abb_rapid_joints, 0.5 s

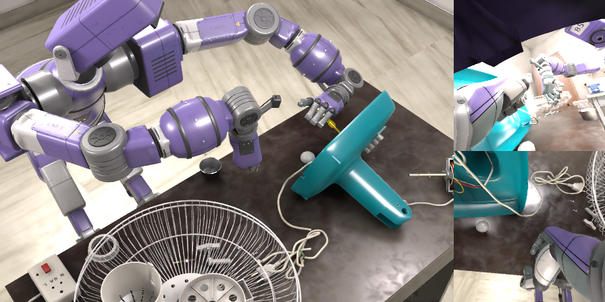R joints 136 -16 -86 60 -75 90 -76, 433 253 92, -64 37 -67, 62 -26 -74, 16, tips 17 25 106, 17 68 107, 6 44 74, -10 40 66. L joints -48 102 49 59 26 97 79, 463 412 77, 12 -88 -46, -43 37 -82, 0, tips 54 -100 78, 23 -46 56, 5 -44 52, -13 -42 47. Torso joints 214. Camera 1203 -368 1143, -55 40 -73, 61 79 -3
T_ROB_R: MoveAbsJ [136.4,-16.4,-85.9,60.2,-75.0,89.5,-76.2], vmax, fine, tool0;
T_ROB_R: g_MoveTo 15.6;
T_ROB_R: Set_thumb [16.8,25.4,106.3];
T_ROB_R: Set_index [17.4,68.4,107.4];
T_ROB_R: Set_middle [6.3,43.5,73.9];
T_ROB_R: Set_ring [-9.9,40.0,66.1];
T_ROB_L: MoveAbsJ [-47.6,101.7,49.1,59.4,25.8,97.4,79.2], vmax, fine, tool0;
T_ROB_L: g_MoveTo 0.0;
T_ROB_L: Set_thumb [54.3,-99.6,77.9];
T_ROB_L: Set_index [22.9,-45.9,56.0];
T_ROB_L: Set_middle [4.9,-43.8,52.0];
T_ROB_L: Set_ring [-12.5,-42.2,47.3];
Set_torso [213.6];

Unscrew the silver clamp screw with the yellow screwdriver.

T_ROB_R: g_MoveTo 15.4;
T_ROB_R: Set_thumb [16.9,25.6,105.7];
T_ROB_R: Set_index [17.6,68.6,107.9];
T_ROB_R: Set_middle [6.3,43.5,74.0];
T_ROB_R: Set_ring [-9.9,40.0,66.2];
T_ROB_L: MoveAbsJ [-42.1,100.0,48.6,60.6,16.1,97.2,82.0], vmax, fine, tool0;
T_ROB_L: Set_thumb [54.9,-99.5,78.0];
T_ROB_L: Set_index [23.1,-48.1,55.1];
T_ROB_L: Set_middle [4.9,-47.6,52.5];
T_ROB_L: Set_ring [-13.1,-43.9,45.8];
